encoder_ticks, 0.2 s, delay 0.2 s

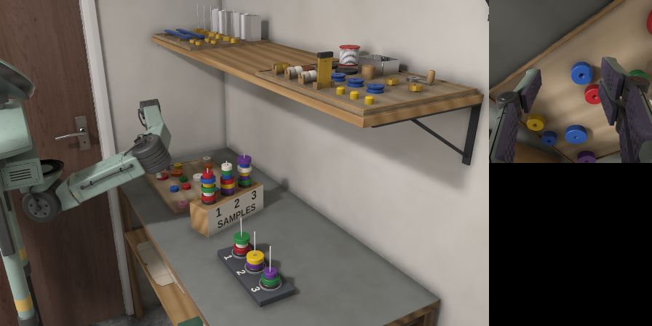R joints 30 111 -79 106 -71 96 -67, 648 194 104, 7 -6 -100, 57 82 -1, 61. Torso joints 576. Base. Camera 206 -1404 822, 41 82 -39, 89 -45 -2
2390,3315,1147,3257,1239,3144,1289,61,576,0,0,2048

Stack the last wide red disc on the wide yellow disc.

2185,3297,1059,3093,1188,3125,1288,61,576,0,0,2048
